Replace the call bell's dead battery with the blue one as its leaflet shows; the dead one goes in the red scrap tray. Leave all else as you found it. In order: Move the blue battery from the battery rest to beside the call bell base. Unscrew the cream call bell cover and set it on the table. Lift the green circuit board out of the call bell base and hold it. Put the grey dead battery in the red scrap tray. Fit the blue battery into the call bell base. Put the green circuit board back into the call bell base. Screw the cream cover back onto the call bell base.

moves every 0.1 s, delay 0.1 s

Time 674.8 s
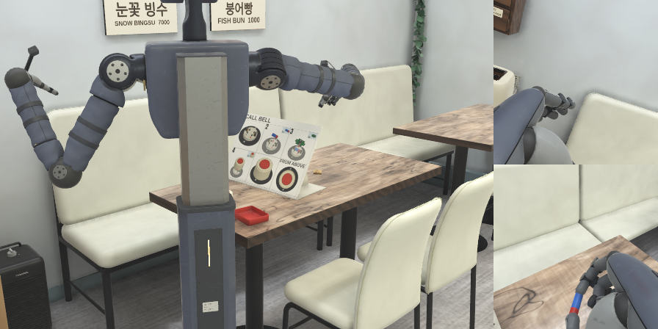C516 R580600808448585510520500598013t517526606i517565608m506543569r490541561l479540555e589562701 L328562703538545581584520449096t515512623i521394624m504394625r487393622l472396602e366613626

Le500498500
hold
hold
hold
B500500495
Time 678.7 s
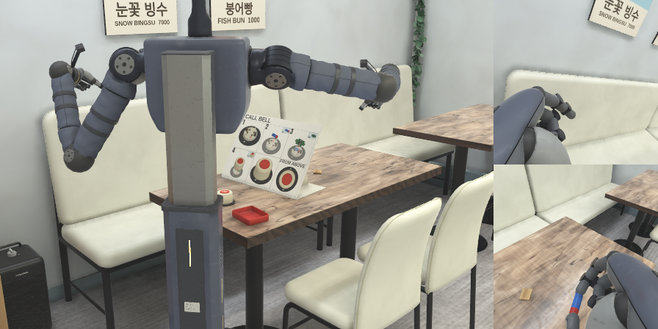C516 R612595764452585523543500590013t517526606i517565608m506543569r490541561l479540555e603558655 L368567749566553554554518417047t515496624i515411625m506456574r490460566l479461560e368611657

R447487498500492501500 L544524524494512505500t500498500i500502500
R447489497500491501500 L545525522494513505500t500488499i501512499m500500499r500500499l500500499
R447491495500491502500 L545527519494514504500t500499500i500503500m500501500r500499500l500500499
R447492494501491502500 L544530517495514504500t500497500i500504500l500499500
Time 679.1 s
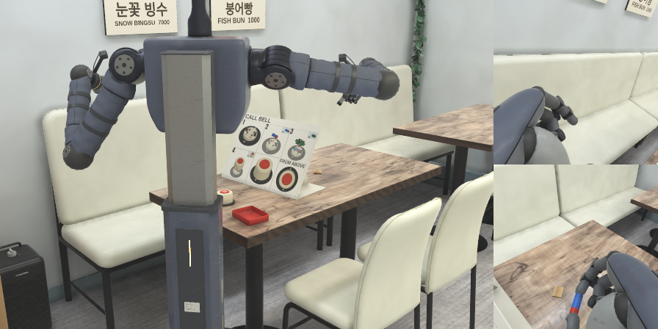C516 R589590763449585516531500595013t517526606i517565608m506543569r490541561l479540555e604555652 L388578758570562536536513407030t515485624i515423625m506456574r490460566l479461559e366610661

R447495493501491503500 L543533515495514503500t500494500i500506500l501500500
R448498491500491503500 L542534512495514503500t501479497i502521496m500500497r500500497l500500498e507504513
R448503489500491503500 L541537509495515502500t500496500i500503500m500499500r500501500l500501500
R449507487501492504500 L540539506496515501500t499505501i499493501l500500501
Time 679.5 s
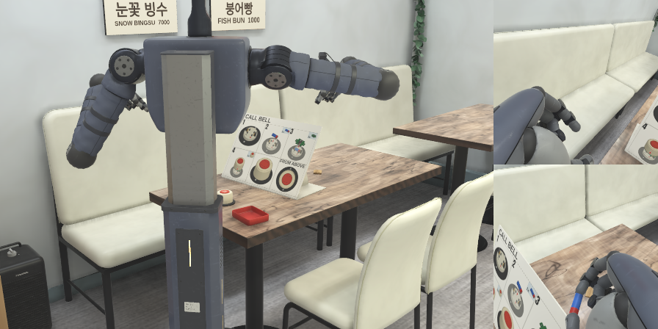C516 R566588760445583510519500598013t517526606i517565608m506543569r490541561l479540555e604555652 L406593763572567515514507401011t516473623i516436624m506457573r490459565l479461558e367611667

R450514486501494504500 L538541502497515501500t499511501r500500502
R453520484500496503500e499504501 L536542499497516500500m500500501
R456527484500498503500 L534544496497516499500
R460532485500501502500 L532545492497515498500
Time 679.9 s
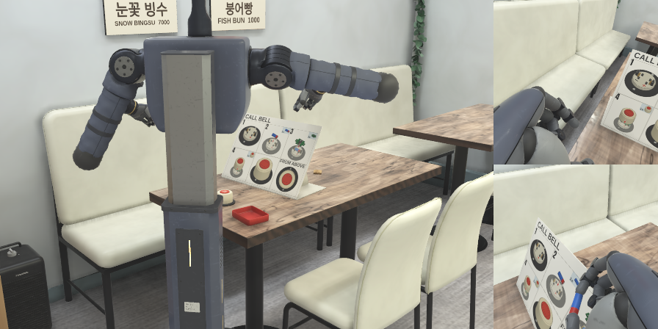C516 R545595753440580506511500599013t517526606i517565608m506543569r490541561l479540555e603557652 L423610762573568494490502400027t515482624i515424626m506456574r490460566l479461560e371613670

R463537486500504501500 L530545489498515498500
R466540488500506500500 L527546487498515497500e514507499
R468543489500508499500 L525547484498515496500e515508499
R469544491500511498500 L524547482498515496500e514507499
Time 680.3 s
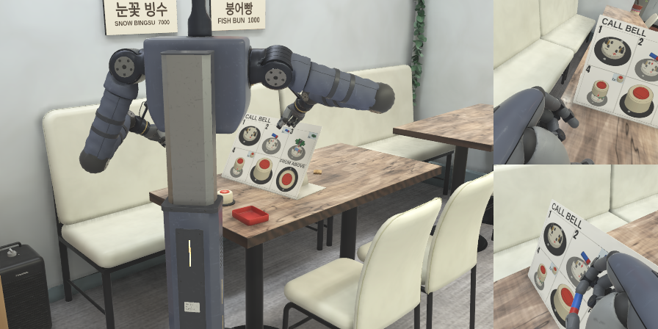C516 R529611748440579510517500599013t517526606i517565608m506543569r490541561l479540555e601565653 L435630756572564475468499405027t515482624i515424626m506456574r490460566l479461560e376616669

R470544494500513497500 L521546480499514496500e513505499
R472545496499514496500 L519545480499513496500e514505500
R472546497499515495500 L516539481499511496500
R472546498498516494500 L511528486499508497500
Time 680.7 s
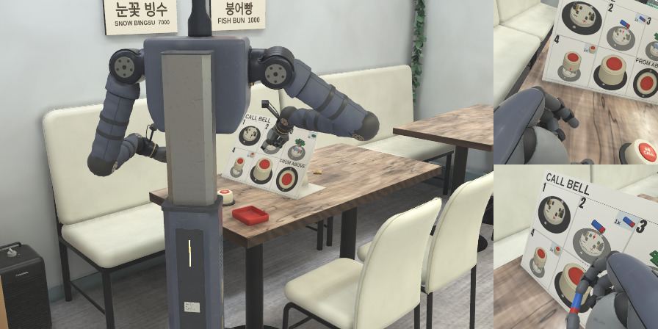C516 R516631746446582520535501594013t517526606i517565608m506543569r490541561l479540555e591587654 L444650747569559459449499414027t515482624i515424626m506456574r490460566l479461560e382619669

R472546500497517494500 L506517492499505499500
R472546501497517494500
R472545502496516493500 L500501500
R474542502496516493500e446529505
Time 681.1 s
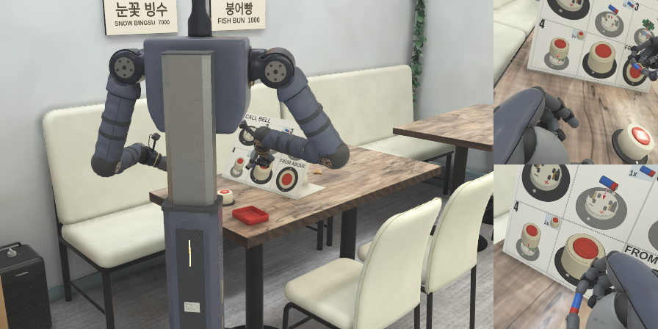C516 R505651746459587528557501582013t517526606i517565608m506543569r490541561l479540555e569609653 L446656744568557454444500417027t515482624i515424626m506456574r490460566l479461560e385620670

R479538502497514495500e455520506 L500500500
R485532501498509496500
R491527501498505498500
R496523500
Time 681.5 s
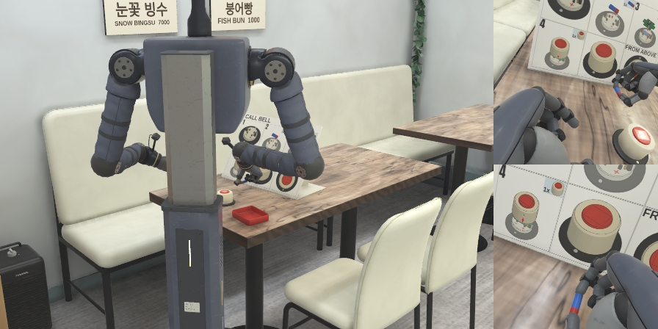C516 R497666747470590530570500571013t517526606i517565608m506543569r490541561l479540555e550619654 L446656744568557454444500417027t515482624i515424626m506456574r490460566l479461560e385619670

R499516500500501499500
R500507500
R500501500500500500500
hold
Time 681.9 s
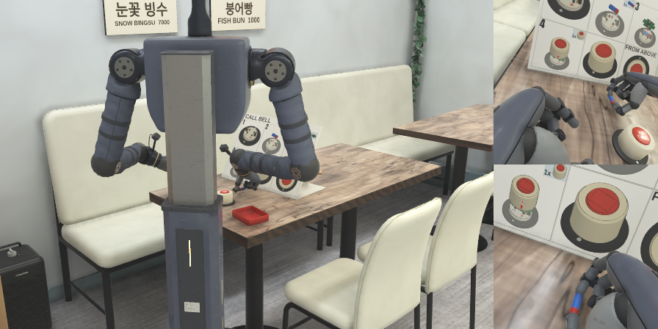C516 R496672747471591530571500570013t517526606i517565608m506543569r490541561l479540555e546620654 L446656744568557454444500417027t515482624i515424626m506456574r490460566l479461560e385619670

hold
R500505500
R500510500
R500509500
R500506500
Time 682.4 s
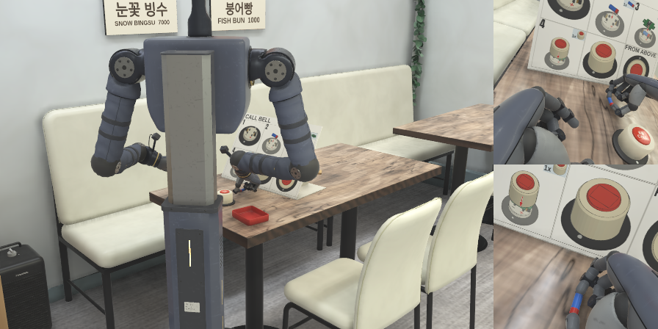C516 R496674747471591530571500570013t517526606i517565608m506543569r490541561l479540555e545620654 L446656744568557454444500417027t515482624i515424626m506456574r490460566l479461560e385619670

R500504500
R500504500t500501500
Rt500501500i500499500
Rt500499500i500501500
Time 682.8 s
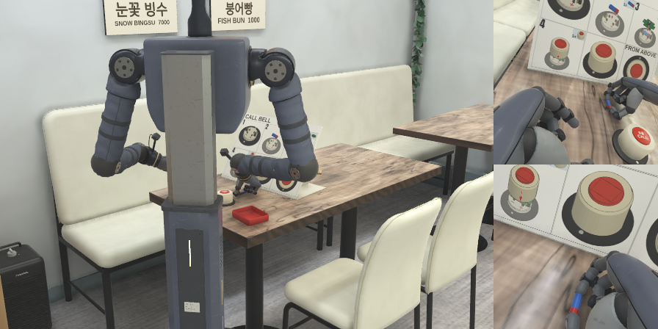C516 R496676747470591530571500570013t517526606i517565608m506543569r490541561l479540555e545620654 L446656744568557454444500417027t515482624i515424626m506456574r490460566l479461560e385619670

Rt500497500i500502500
Rt500496500i500503500
Rt499495500i499504500
Ri499507500m500500503r500500502l500500502
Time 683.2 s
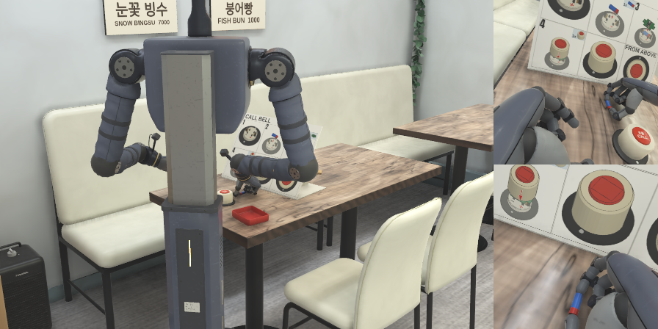C516 R496676747470591530571500570017t517523607i517567608m506543569r490541561l479540555e545620654 L446656744568557454444500417027t515482624i515424626m506456574r490460566l479461560e385619670

Ri499505499m500500504r500499503
Rm500500504
Rt501500500m500500503r500500502l500500502
R500499500r500500502
